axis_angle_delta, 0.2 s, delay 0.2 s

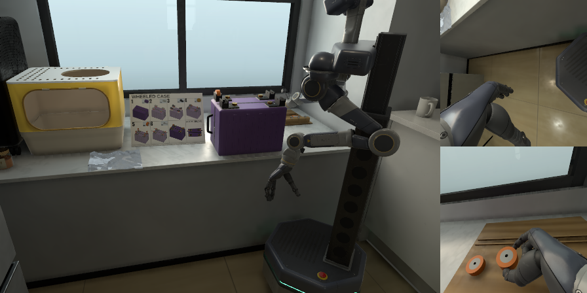R 546 -590 744, 59 39 -71, 55 -84 0, 28, tips 15 17 124, 15 73 126, 6 45 62, -10 43 56, -22 42 51. L 127 305 703, -44 26 -86, -90 -4 44, 96, tips 15 12 123, 21 -106 124, 4 -106 125, -13 -107 122, -28 -104 102. Base. Camera -150 1357 1392, 44 -80 -41, -87 -50 3

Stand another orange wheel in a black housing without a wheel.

right position: 0.0 2.6 9.8; rotation: -0.27 0.33 0.91 10.7; gripper: 1.3; thumb: 0.1 1.7 -0.3; index: 0.2 -1.7 -0.4; middle: 0.0 -0.1 0.1; ring: 0.0 0.0 0.0; little: 0.1 0.0 0.1
left position: 0.0 0.0 0.0
base: 0.0 0.0 0.0
